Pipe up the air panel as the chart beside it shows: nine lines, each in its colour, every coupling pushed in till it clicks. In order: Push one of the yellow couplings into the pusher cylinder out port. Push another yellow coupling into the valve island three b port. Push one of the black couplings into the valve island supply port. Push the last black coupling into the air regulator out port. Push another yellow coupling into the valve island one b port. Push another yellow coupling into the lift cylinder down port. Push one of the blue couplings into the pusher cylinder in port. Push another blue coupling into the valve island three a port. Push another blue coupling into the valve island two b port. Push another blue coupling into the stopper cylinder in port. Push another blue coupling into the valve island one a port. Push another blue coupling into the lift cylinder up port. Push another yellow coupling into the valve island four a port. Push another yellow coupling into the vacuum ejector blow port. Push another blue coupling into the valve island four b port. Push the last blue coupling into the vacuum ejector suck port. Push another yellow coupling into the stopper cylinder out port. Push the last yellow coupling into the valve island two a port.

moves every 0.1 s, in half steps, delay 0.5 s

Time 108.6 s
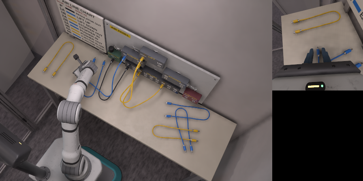C567 R420903452455582535562500579028e435808352

R501520497500496500500
R502538496500494500500
R502548496
R502544496
R502528499
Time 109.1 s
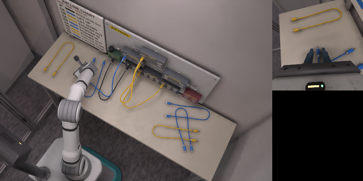C567 R420906452455582536562500578028e435809353

hold
hold
hold
hold
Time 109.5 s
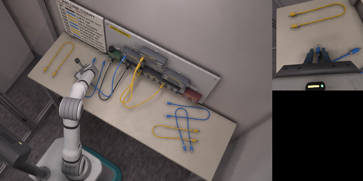C567 R420913451454582534560500580028e436811356

R500502500500500500472
hold
hold
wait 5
R499498498
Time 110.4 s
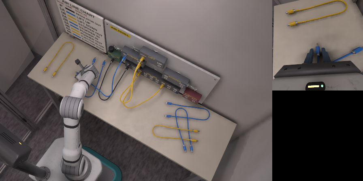C567 R421915451454582534560500580028e436812358

R500480500
R503458498
R518430490500506500500
R535412481500514500500
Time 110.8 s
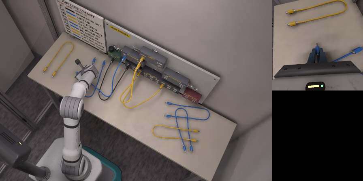C567 R421915451454582534560500580013e436812358

R557410466501522502500
R574416456499528503500
R586420452498530501500
R588422451500532500500
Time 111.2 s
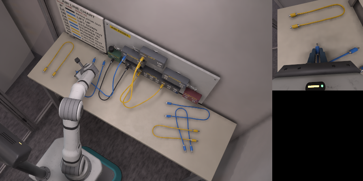C567 R421909451455582535560500580013e436810356

R585422451500532500500
R585420451499532498500
R588420451499532498500
R588422451500534500500
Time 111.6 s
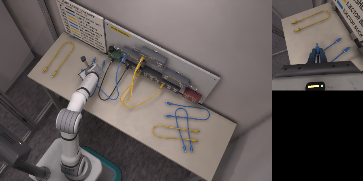C567 R435889443460581543574500568013e437803339

R591424452500534500500
R593428452500534500500
R599436453500536500500
R603442453502540499500
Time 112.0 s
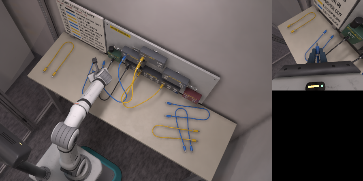C567 R453872432472581551587500548013e435799323

R609452454501542497500
R612460454499542498500
R618476460500544500500
R623494466502546499500
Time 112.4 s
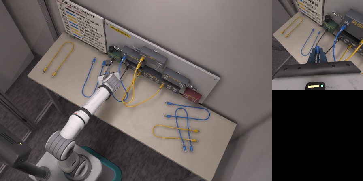C567 R473855421485581557597501525013e432798312

R618526481499542498500
R610558497499536498500
R593586518499528498500
R572604530499522498500
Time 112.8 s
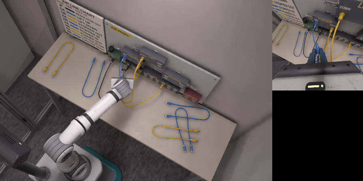C567 R496845411503581559600501495013e430798309

R556614539497516499500
R548616542498512501500
R544612542500510500500
R541604538499510498500
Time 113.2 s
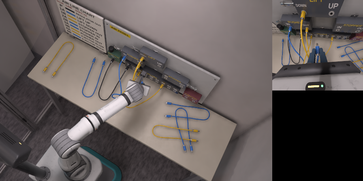C567 R520851408520580556594501466013e437798314

R531582530497508499500
R521558520
R510530510500502500500
R502512503
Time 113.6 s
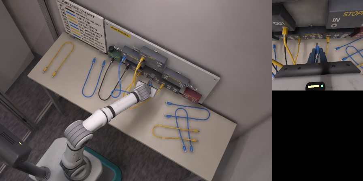C567 R532874416525581553590501456013e449801325

hold
hold
hold
hold
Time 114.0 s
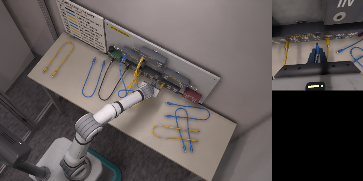C567 R538889421528582550587500451013e458806334

hold
hold
hold
R502502503502500499500
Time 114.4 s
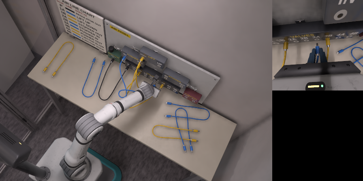C567 R538890421528582550587500451013e459806335

R505502507503500498500
R507502510
R507502510502500499500
R505502511
R505502511
R505502511
R506502508
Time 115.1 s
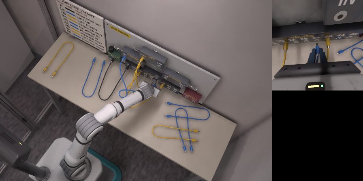C567 R539890422529581551587500451013e459806335

R505502511
R507502514
R509502516
R507502514
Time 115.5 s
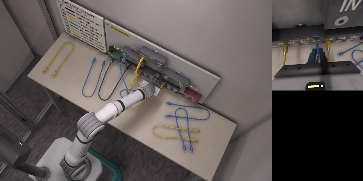C567 R540890424529581552587500451013e460807336

R510502518
R512502521
R512504521
R507502514
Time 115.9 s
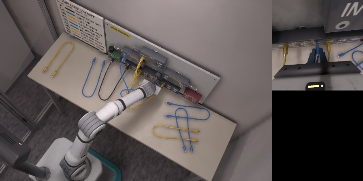C567 R541890426529581551587500451013e462808338

R506502513
R506502508
R503502505
hold
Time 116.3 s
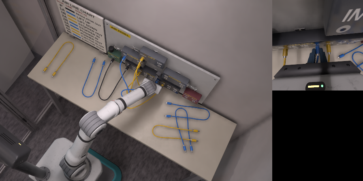C567 R542890427528582550587500451013e463809339

hold
R501502502500500500500
hold
hold
